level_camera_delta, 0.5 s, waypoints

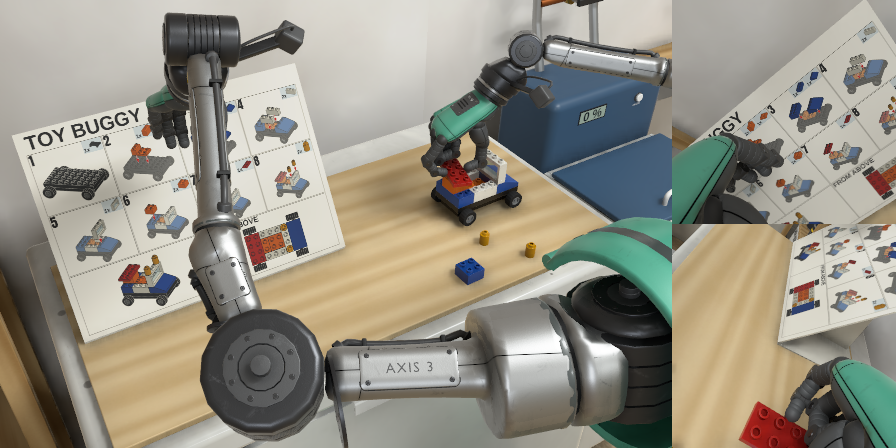R 172 651 968, 1 100 0, -97 1 -24, 16, tips 17 25 107, 18 67 108, 6 45 64, -10 41 57, -22 42 52. L -173 475 758, 0 100 0, 47 0 -88, 96, tips 15 12 123, 21 -106 124, 4 -106 125, -13 -107 122, -28 -104 102. Base. Camera 759, -2 61 79, 100 3 0

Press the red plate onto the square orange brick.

R509516530500470500485t500502498i501495498m500500500r500500500l500500500 L500500500 B500500500
